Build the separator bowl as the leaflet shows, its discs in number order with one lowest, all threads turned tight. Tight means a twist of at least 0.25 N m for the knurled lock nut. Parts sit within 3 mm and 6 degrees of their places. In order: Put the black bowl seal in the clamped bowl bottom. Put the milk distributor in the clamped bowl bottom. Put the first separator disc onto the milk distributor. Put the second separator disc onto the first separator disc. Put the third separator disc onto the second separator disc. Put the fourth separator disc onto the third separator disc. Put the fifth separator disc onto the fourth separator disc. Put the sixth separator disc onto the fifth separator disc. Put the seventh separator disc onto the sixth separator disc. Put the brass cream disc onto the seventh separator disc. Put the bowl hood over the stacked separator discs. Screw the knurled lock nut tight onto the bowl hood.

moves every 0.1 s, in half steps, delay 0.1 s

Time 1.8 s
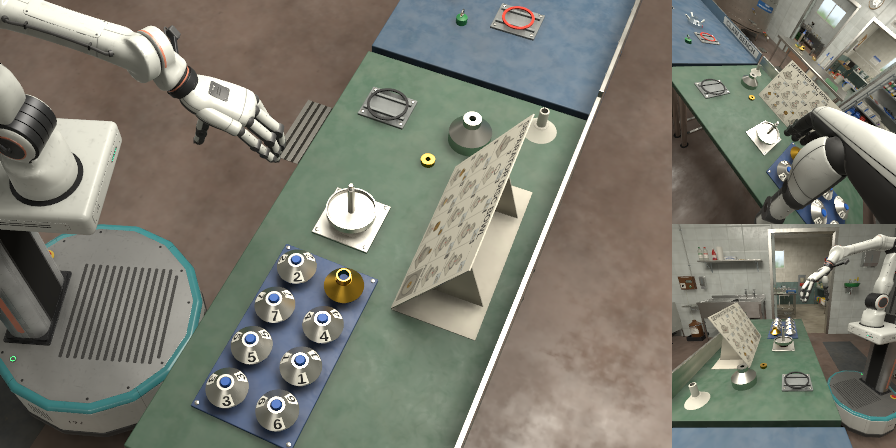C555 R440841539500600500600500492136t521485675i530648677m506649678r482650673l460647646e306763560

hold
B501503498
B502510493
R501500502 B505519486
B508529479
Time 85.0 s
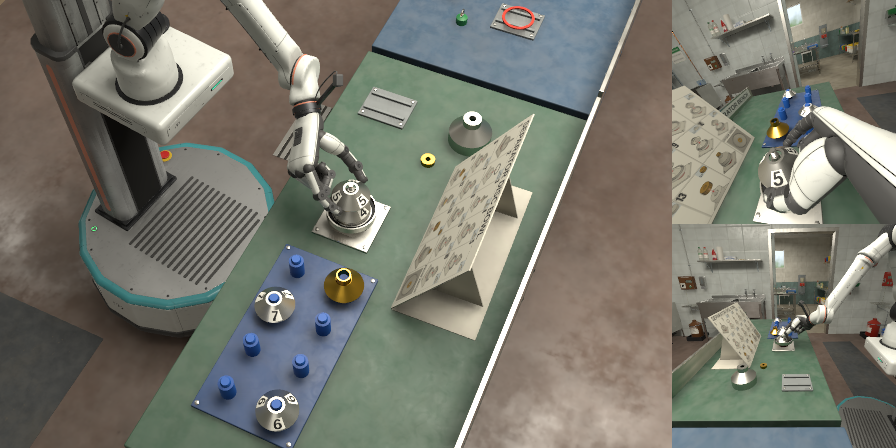C555 R495888538564565458447497415055t521515677i521618678m509564589r486561579l468559572e407772618

Rt500507500i500493500
Rt500506500i500495500m500500501r500499501l501500501
R497498498t501506500m500500503r500499502l501499502
Rt501507500i501494500r500499502
Rt501508500i501492500
Rm500500499r500500499l501501500
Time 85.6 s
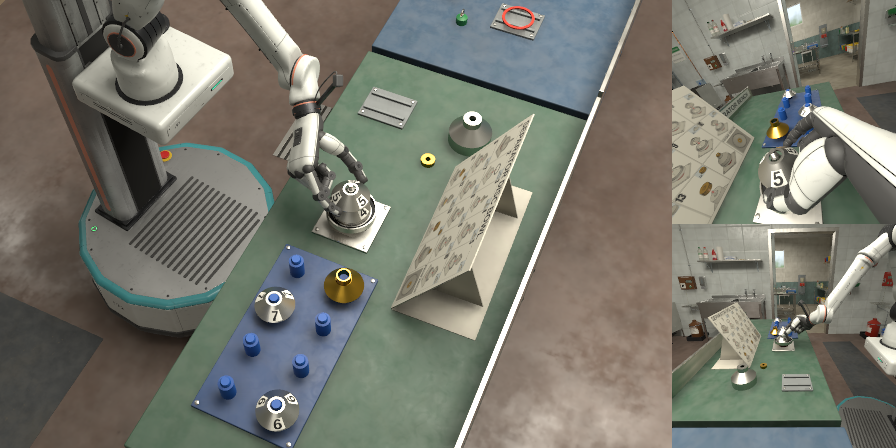C555 R495888538564565458447498415055t521514677i521618678m509564592r486560582l469558574e407772618

Rt500509500i500491500m500500498r500501498l501501499
R497500500
R497516500
R498532499t501510500i501490500m500500499l500500499
R500536500
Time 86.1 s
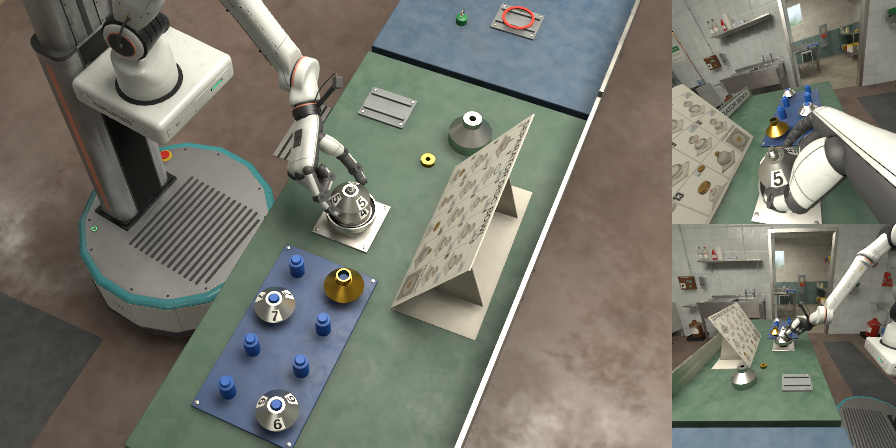C555 R495892538564565458447497415055t521515677i521618678m509564590r486561580l469559573e409773617

R500528500i501489499
R497514500t500511499
hold
R497498500
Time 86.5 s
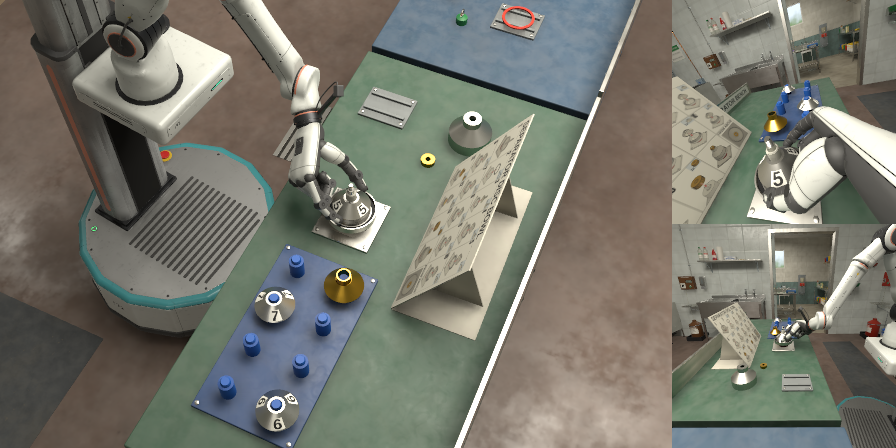C555 R495896538564564458447497415055t521515677i521618678m509564589r486561580l469559572e412775616

Rt501509499i501491500
Rt501506500i501494500
Rt500502500i500498500
R497496500t500499500i499500500
Rt500499500i500501500
R493494502t500498500i500502500
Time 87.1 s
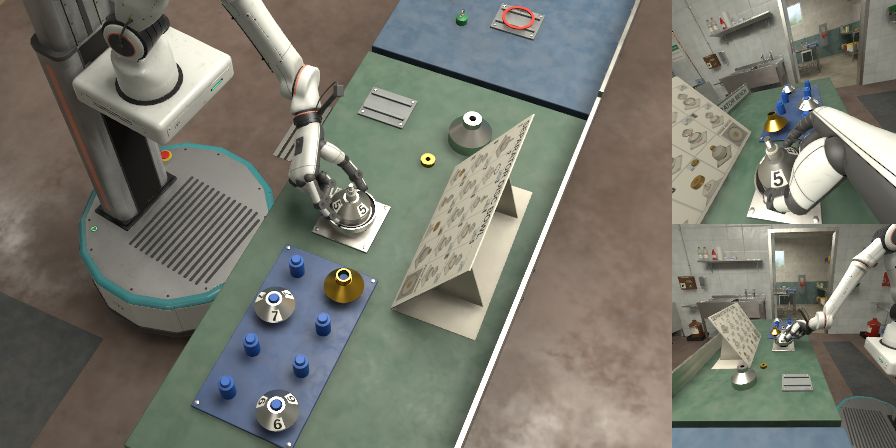C555 R495895538564565458447497415057t521513676i521619678m509564589r486561580l469559572e412775616

R473486515t500498500i500503500
R453478524t500495500i500506500m500499502r500499502l500499502
R436470514501502498500t500494500i500506500m500499508r500498506
R431470487500504500500m500499508r500498505l501497507
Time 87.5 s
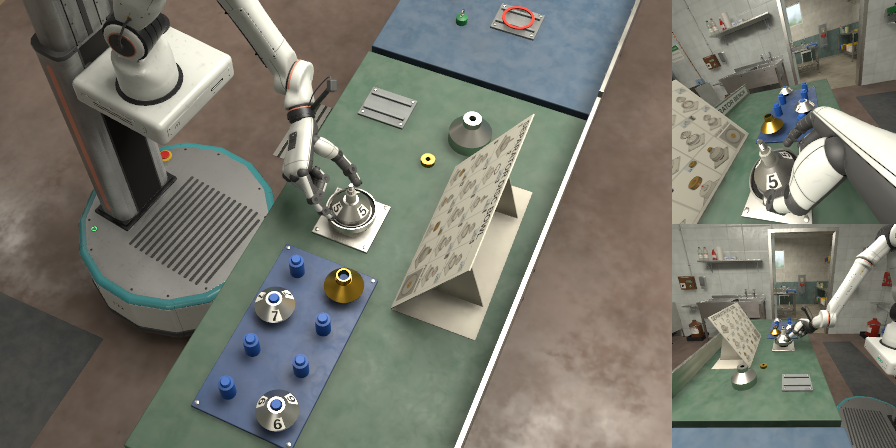C555 R488892541564564458447498415063t521509677i521624678m509563590r486560581l468558573e404770619

R439474448502506501500m500500509r500498509l501499505
R451482416502510501500m500500508l502497505
R464486399500514503500m500500507r500499507l501498504
R472490395502518504500r500500503l501498504
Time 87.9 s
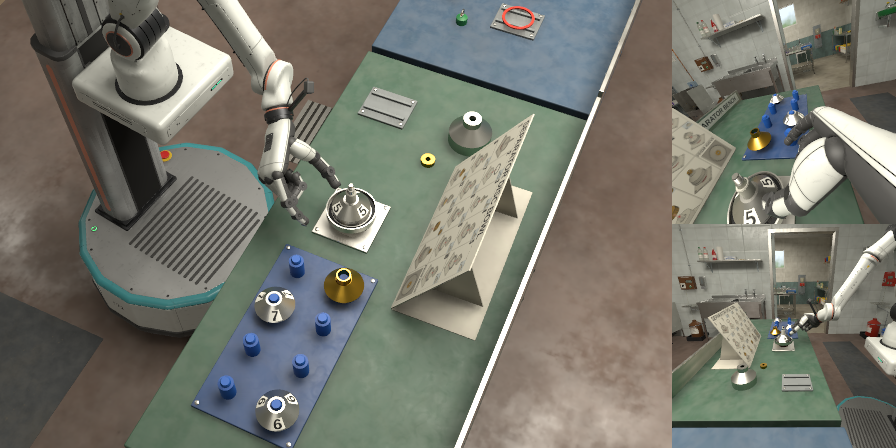C555 R476887528561565455442498418067t521506677i521626678m509562602r486557591l470555580e398769616

R475492392502520504500t501500500r500500502
R477492393500518503500l500501502
R478492392502518501500
R476492390502520501500l500501501
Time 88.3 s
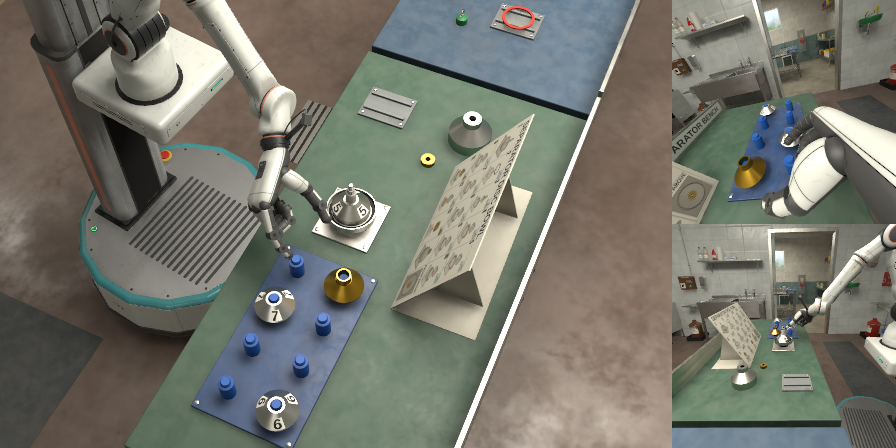C555 R471886504554568449432498426067t521506677i521626678m509562605r486557593l470555584e401772606

R477492393500520503500
R475492395500518503500
R477492393500518503500
R477494393500518503500
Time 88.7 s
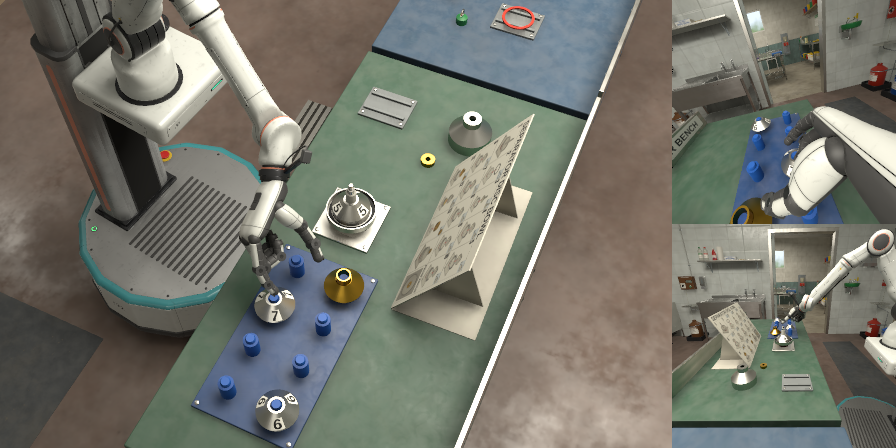C555 R466885480545569444423499436067t521506677i521627678m509562605r486557593l470555584e405779595

R477496393502518501500
R478498392502520501500
R478502394502518501500
R478506394499516502500
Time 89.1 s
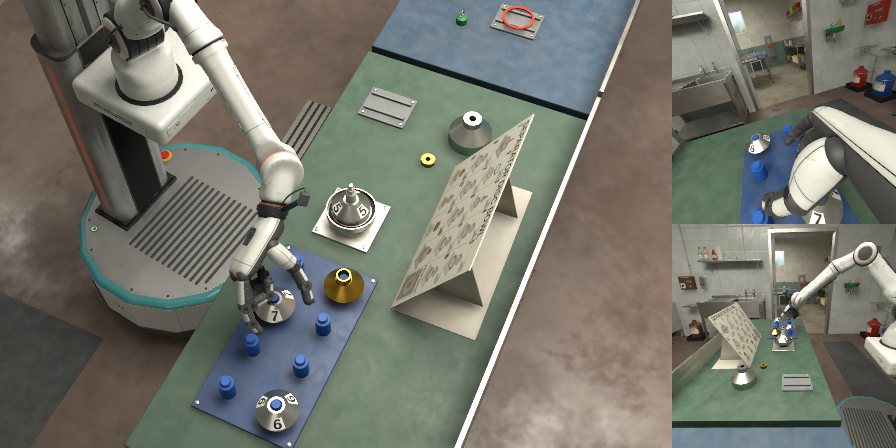C555 R460885456536572441415499447067t521506677i521627678m509562605r486557593l470555584e409789582

R475514395499514502500
R478520402500510500500
R481524420
R488522447497502500500
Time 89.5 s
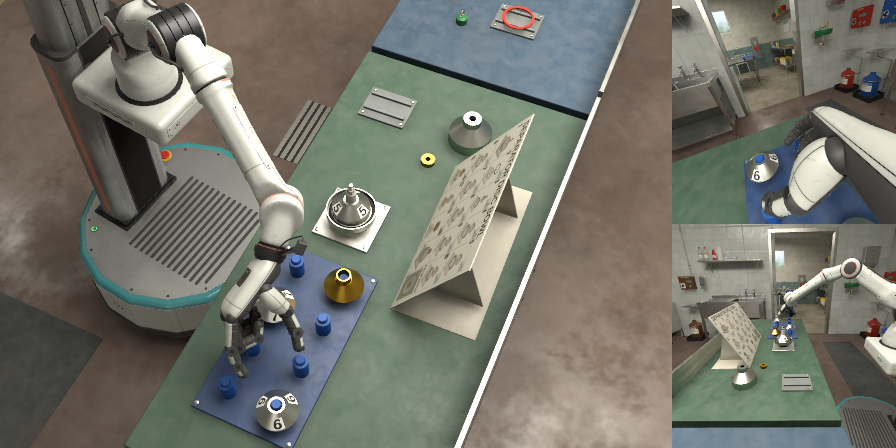C555 R455889434531573439411499454067t521506677i521627678m509562605r486557593l470555584e411805569

R496512476
R499502494
hold
hold
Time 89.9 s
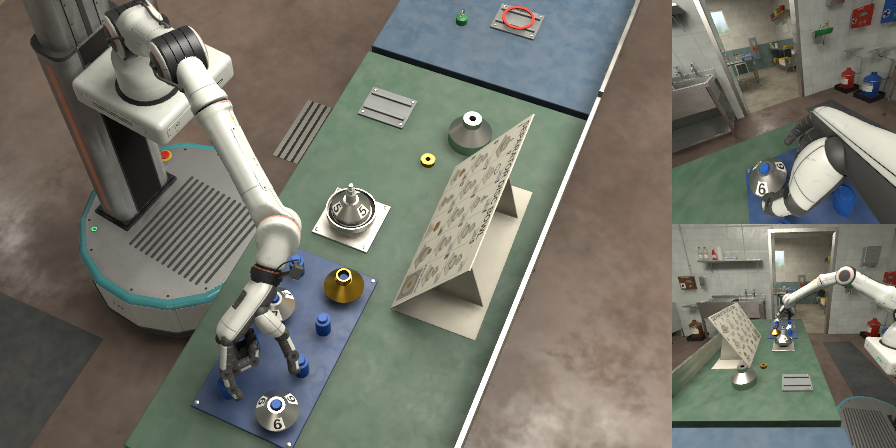C555 R454892428530572438411498455067t521506677i521627678m509562605r486557593l470555584e411808567

hold
hold
R502498504
hold
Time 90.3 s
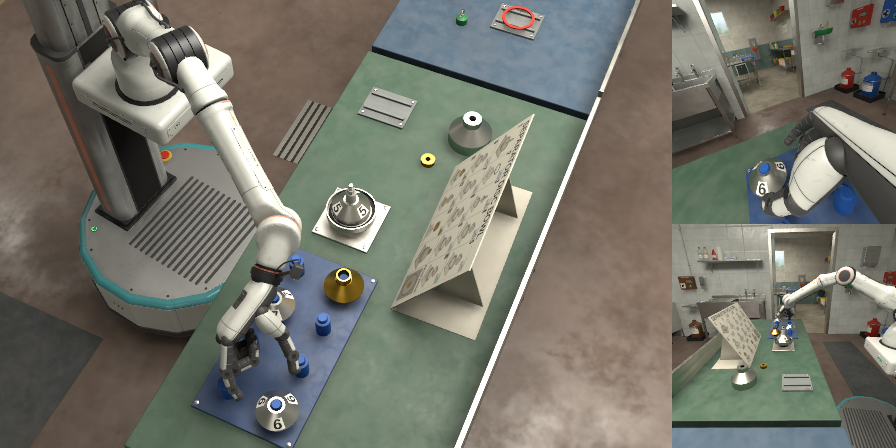C555 R454892428530572438411498455067t521506677i521627678m509562605r486557593l470555584e412808567

hold
hold
R509510482
R518526463502500501500
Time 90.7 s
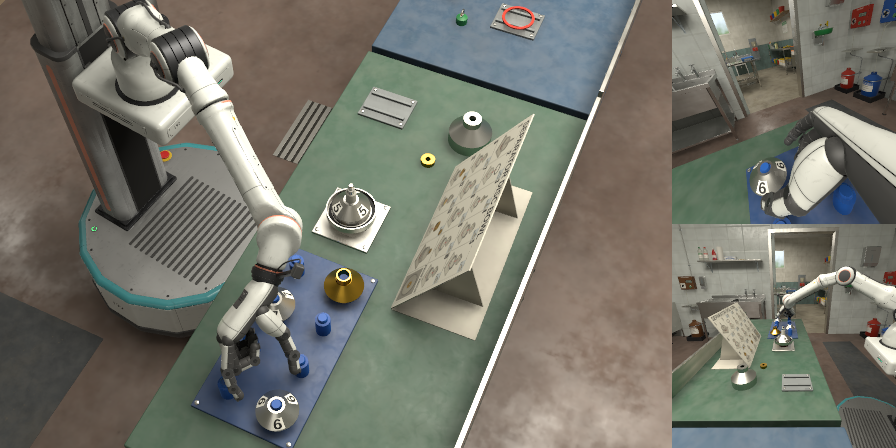C555 R455892428530572438411498455067t521506677i521627678m509562605r486557593l470555584e412811566

R519542462
R515544471
R508540483
R502532494
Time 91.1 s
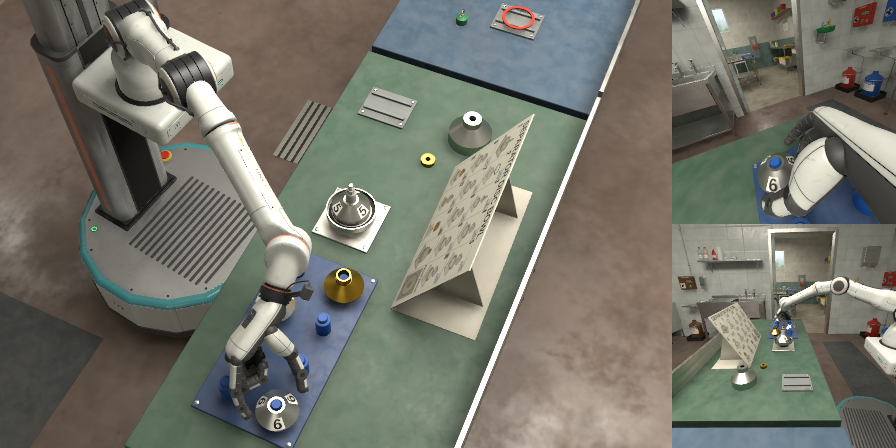C555 R459902421529574439411498455067t521506677i521627678m509562605r486557593l470555584e415825560

R500514500
hold
hold
hold
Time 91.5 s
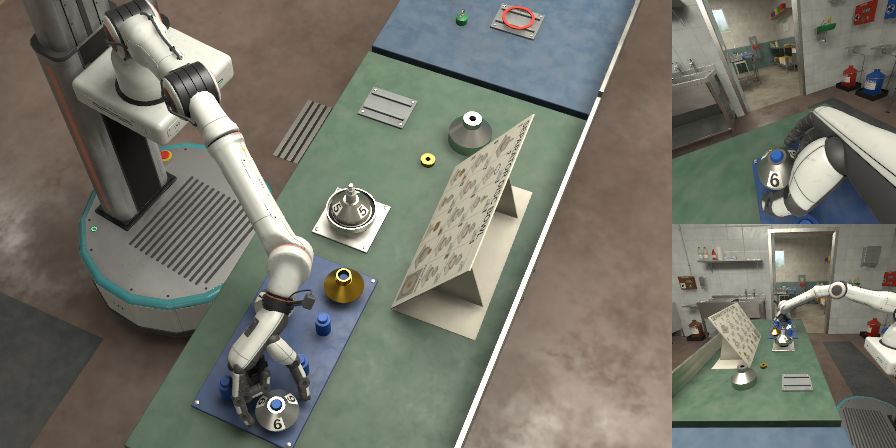C555 R459905420530573438411498455067t521506677i521627678m509562605r486557593l470555584e415827560

Rt500506500i500494500
hold
Ri500494500
Rt500505500i500495500
Rt500502500i500498500
Rt500506500i501494500m500500498r500500498l500501499
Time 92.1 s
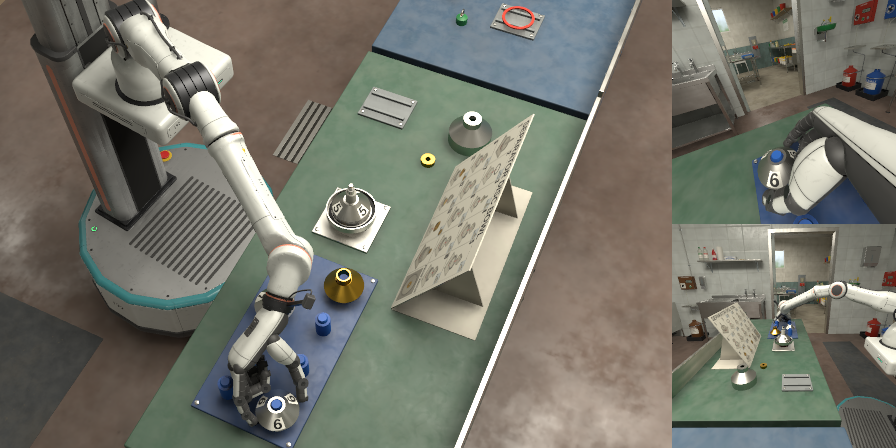C555 R459905420530573438411498455056t522513677i521619678m509562605r486557593l470555584e415827560

Rt500509500i501491500m500499495r500500496l501501496
Rt500510500i501490500
Rt500511500i500489500m500500495r500500496l501501496
Rm500500495r499500496l501501497
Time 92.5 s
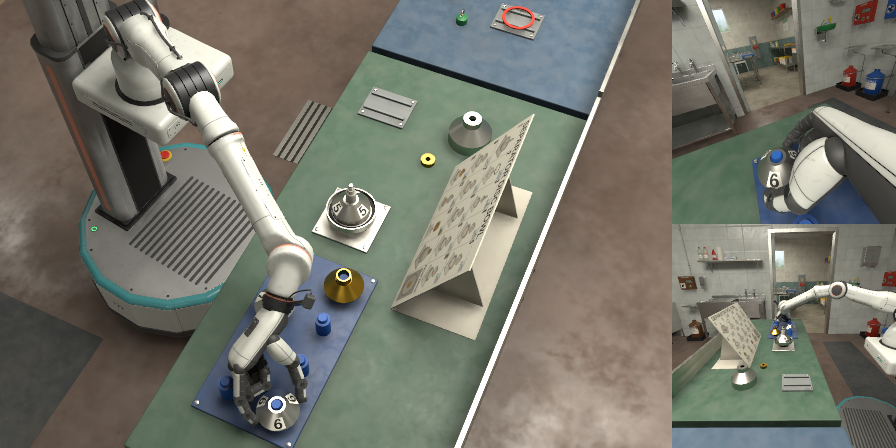C555 R459905420530573438411498455054t521514677i522617678m509561600r486557589l470556580e415827560

Rt500510500i500491500r499500496l501501497
Rt501509500m500500496r500501496l500501497
Rm500500496r500501496l500501497
R499484502m500500496r500501496l500501497
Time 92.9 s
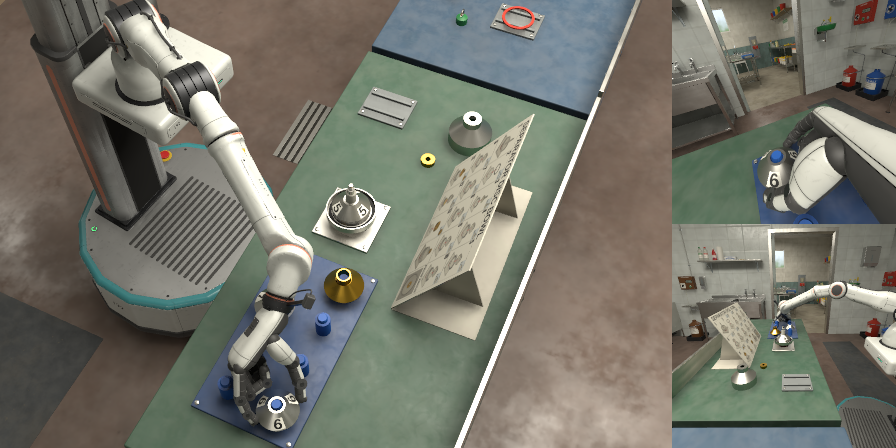C555 R459905420530573438411498455054t522514677i521617678m509562594r486558584l470558576e415827560

R498456503t500509499m500501496r500501496l500501497
R499424507
R503402512m500502498r499502498l500501498
R508398526500496500500
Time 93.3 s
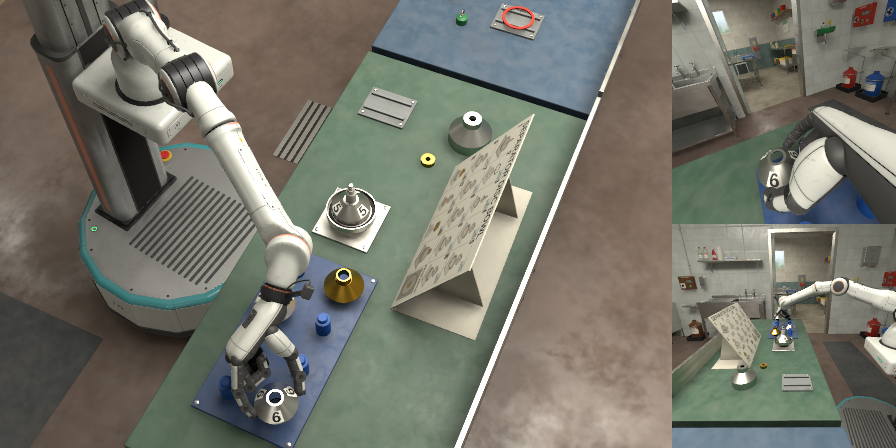C555 R459891421530573438411498455055t522514676i521617678m509563590r486559580l469559573e414819563

R511404544500494500500t500508500i501492499r499502499
R517422563502490501500t500507500i501493499r500501500
R523440581502488501500t500506500i501494500m500500501r500501501l501499501
R526460594500486500500t500505500i500495500m500499503r500500502l501499502
